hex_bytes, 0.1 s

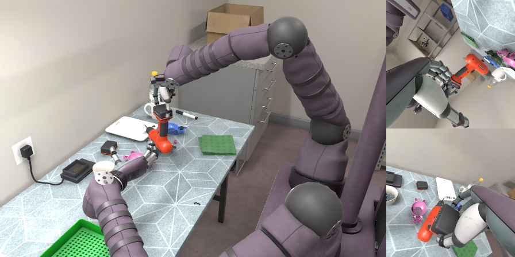R -99 551 1095, 0 100 0, -50 0 86, 40, tips 16 4 140, 16 80 141, 6 38 65, -9 37 57, -23 36 52. L -194 609 919, -24 -16 96, -96 -14 -26, 102, tips 15 17 139, 21 -100 141, 4 -100 140, -12 -101 136, -28 -103 121. Camera 1505, 1 50 87, 100 -2 0

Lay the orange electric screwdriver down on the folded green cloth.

6D58148158007F37C5C848008008008008008008008008008008008008008008007D48327618008008001B2800800800800800800800800800800800800800800800
